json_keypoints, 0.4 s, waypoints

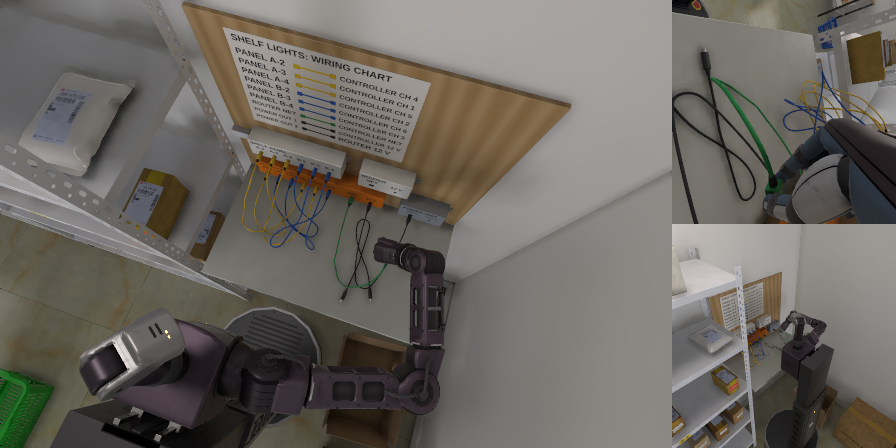R 461 -336 1020, 51 -3 -86, -24 95 -18, 2, tips 13 29 104, 13 51 106, 6 38 53, -9 36 48, -18 35 43. Base. Camera 170 -274 1977, 31 10 -94, 31 -95 1
{"arm": {"points": [399.4, -331.9, 1123.2, 463.5, -346.7, 1022.3, 458.2, -325.3, 1018.2], "thumb": [12.7, 29.3, 104.4], "index": [13.5, 50.6, 105.9], "middle": [5.8, 38.1, 53.1], "ring": [-8.7, 35.8, 47.6], "little": [-18.2, 35.0, 43.2]}, "base": [0.0, 0.0, 0.000]}

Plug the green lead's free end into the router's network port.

{"arm": {"points": [441.1, -266.2, 1160.8, 514.6, -278.0, 1066.2, 512.6, -258.2, 1064.2], "thumb": [13.6, 36.2, 102.4], "index": [14.5, 42.6, 103.9], "middle": [5.8, 37.1, 54.1], "ring": [-8.9, 35.7, 48.5], "little": [-18.2, 34.9, 44.1]}, "base": [0.1, 0.0, 0.000]}
